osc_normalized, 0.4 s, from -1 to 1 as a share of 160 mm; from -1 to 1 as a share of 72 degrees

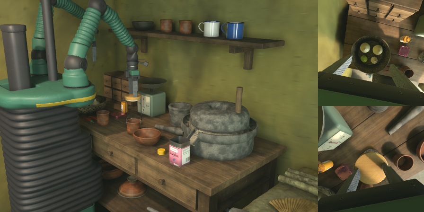R 435 -158 972, 1 0 -100, -35 -94 0, 66. L 418 281 1124, 0 0 -100, 0 -100 0, 110. Base. Camera -730 -1642 1471, 65 70 -29, 74 -68 0

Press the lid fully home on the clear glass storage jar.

[0.019, 0.102, 0.226, -0.002, 0.002, 0.021, -0.19, 0.008, -0.002, -0.003, 0.000, 0.000, 0.000, -1.00, -0.002, -0.001, 0.000]
